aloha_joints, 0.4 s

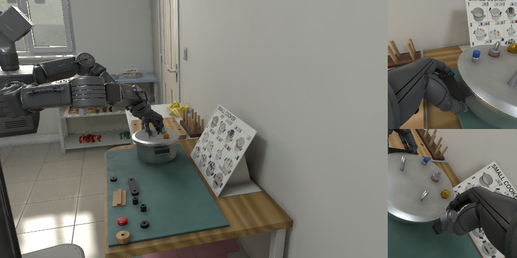R joints 108 50 -116 109 66 -49 55, 555 -174 169, -1 0 -100, 96 27 -1, 21, tips 12 22 105, 20 55 106, 5 56 106, -8 36 47, -18 35 43. L joints 103 26 -141 83 63 7 99, 614 58 92, -10 -63 -77, -99 16 0, 60, tips 13 -3 104, 18 -76 105, 4 -76 105, -11 -76 102, -23 -77 91. Torso joints 707. Base. Camera 184 -1386 624, 40 86 -33, 91 -42 0
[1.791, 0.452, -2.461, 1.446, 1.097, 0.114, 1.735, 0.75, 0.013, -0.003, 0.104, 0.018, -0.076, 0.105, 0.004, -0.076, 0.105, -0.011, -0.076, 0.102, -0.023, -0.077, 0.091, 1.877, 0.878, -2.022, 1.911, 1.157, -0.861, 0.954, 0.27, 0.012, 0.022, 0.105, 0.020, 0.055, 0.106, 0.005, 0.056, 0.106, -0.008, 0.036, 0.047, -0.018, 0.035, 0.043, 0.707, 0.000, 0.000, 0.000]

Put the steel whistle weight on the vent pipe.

[1.789, 0.453, -2.459, 1.445, 1.098, 0.112, 1.734, 0.56, 0.014, -0.011, 0.105, 0.017, -0.075, 0.105, 0.004, -0.075, 0.105, -0.010, -0.077, 0.102, -0.023, -0.078, 0.091, 1.814, 0.562, -1.944, 1.560, 1.309, -0.832, 0.825, 0.09, 0.013, 0.035, 0.101, 0.019, 0.049, 0.104, 0.005, 0.048, 0.103, -0.008, 0.036, 0.047, -0.018, 0.034, 0.043, 0.708, 0.000, 0.000, 0.000]
